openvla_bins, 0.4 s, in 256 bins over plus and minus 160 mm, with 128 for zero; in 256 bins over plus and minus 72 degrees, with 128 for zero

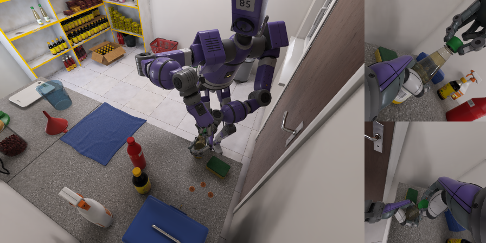R 83 37 706, -1 64 77, 59 62 -51, 20, tips 15 28 124, 23 64 125, 6 64 125, -10 43 56. L 44 128 786, -89 42 -18, -45 -68 58, 3, tips 15 -35 122, 21 -59 123, 4 -49 122, -12 -53 119. Camera 1632, 0 -65 -76

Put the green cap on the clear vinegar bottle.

128 128 128 127 176 186 15 128 124 129 129 130 129 128 130 129 128 128 128 128 128 128 128 128 128 0 128 128 128 128 128 128 128 128 128 128 128 128
